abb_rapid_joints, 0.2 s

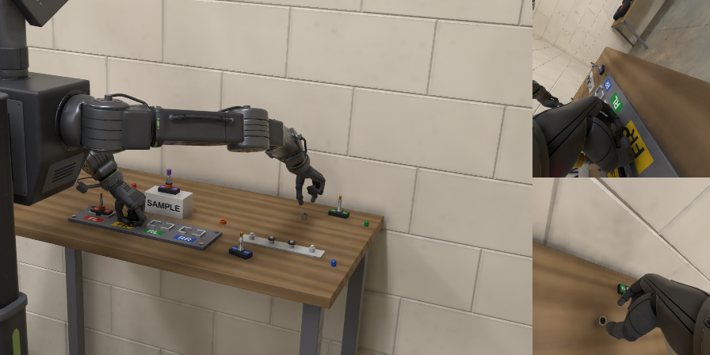R joints 85 48 -109 55 68 -44 57, 664 -459 919, 0 0 -100, 85 -53 0, 17, tips 13 18 105, 13 60 105, 5 37 62, -8 33 56, -18 33 50. L joints 82 19 -116 112 45 -33 23, 376 -78 869, 19 0 -98, 0 100 0, 7, tips 15 -24 91, 15 -51 92, 6 -37 55, -8 -34 50, -18 -33 45. Torso joints 761. Base. Camera -1048 -973 1567, 89 33 -31, 37 -93 5
T_ROB_R: MoveAbsJ [85.2,47.7,-108.9,55.4,67.7,-43.9,57.2], vmax, fine, tool0;
T_ROB_R: g_MoveTo 17.4;
T_ROB_R: Set_thumb [12.7,18.4,104.7];
T_ROB_R: Set_index [13.0,60.0,105.5];
T_ROB_R: Set_middle [5.2,36.6,62.4];
T_ROB_R: Set_ring [-7.9,33.4,55.9];
T_ROB_R: Set_little [-18.1,32.6,50.0];
T_ROB_L: MoveAbsJ [82.4,19.1,-116.2,112.2,44.7,-33.2,22.9], vmax, fine, tool0;
T_ROB_L: g_MoveTo 7.0;
T_ROB_L: Set_thumb [14.7,-24.3,90.8];
T_ROB_L: Set_index [15.3,-51.2,91.8];
T_ROB_L: Set_middle [5.7,-36.6,55.1];
T_ROB_L: Set_ring [-8.1,-33.5,49.7];
T_ROB_L: Set_little [-17.9,-33.1,44.9];
Set_torso [761.4];
Set_base [0.0,0.0,0.0];

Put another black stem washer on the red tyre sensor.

T_ROB_R: MoveAbsJ [85.2,47.7,-108.9,55.5,67.7,-43.9,57.3], vmax, fine, tool0;
T_ROB_R: Set_thumb [12.7,18.2,104.7];
T_ROB_R: Set_index [12.1,60.0,105.4];
T_ROB_R: Set_middle [5.4,36.4,62.7];
T_ROB_R: Set_ring [-7.9,33.4,56.0];
T_ROB_R: Set_little [-17.8,32.6,49.6];
T_ROB_L: MoveAbsJ [83.6,19.1,-115.9,113.0,45.8,-33.7,22.9], vmax, fine, tool0;
T_ROB_L: g_MoveTo 0.0;
T_ROB_L: Set_thumb [14.7,-29.3,88.8];
T_ROB_L: Set_index [16.0,-46.7,90.2];
T_ROB_L: Set_middle [5.1,-37.4,54.0];
T_ROB_L: Set_ring [-8.1,-34.4,48.7];
T_ROB_L: Set_little [-17.9,-33.9,44.8];
Set_base [0.1,-0.1,0.0];
